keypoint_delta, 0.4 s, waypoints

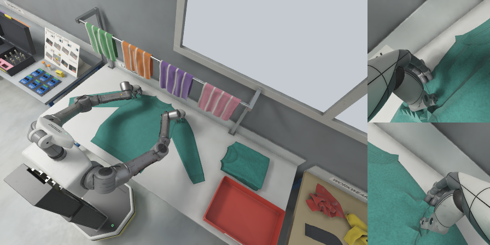R 108 1445 950, 0 100 0, 52 0 85, 37, tips 15 25 133, 24 77 135, 6 79 135, -11 79 131. L -268 1445 1176, 0 100 0, -52 0 -86, 32, tips 15 -28 133, 25 -75 134, 6 -77 134, -11 -79 131. Base. Camera 1461, 9 84 53, 99 -11 0

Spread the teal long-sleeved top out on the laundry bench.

R500505501493499487507499509t499493501i501505501m500503501r500502500 L499505501488500479511501517t498511501i501491501m500493501r500497500 B500500500
